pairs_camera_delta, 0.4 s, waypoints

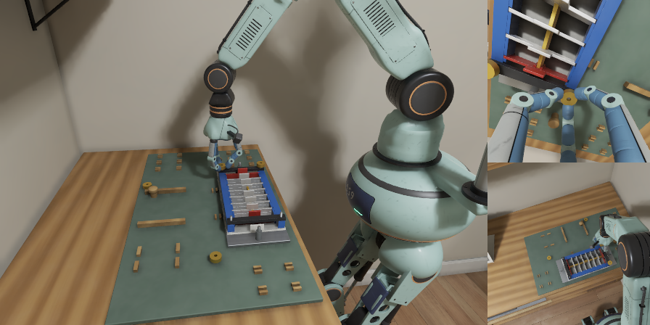R -64 5 908, -2 88 47, -100 -1 -3, 17, tips 0 -17 145, 14 9 146, -14 7 145. Base. Camera 1353, 2 -88 -47

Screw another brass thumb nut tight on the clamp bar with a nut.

position x=+0 y=-1 z=-1 rotation rx=-1.0 ry=+48.6 rz=+25.5 grip=-15 thumb thumb_x=+0 thumb_y=+20 thumb_z=-11 index index_x=-27 index_y=-17 index_z=-20 middle middle_x=+26 middle_y=-13 middle_z=-18 | base forward=+0 left=+0 turn_left=+0.0
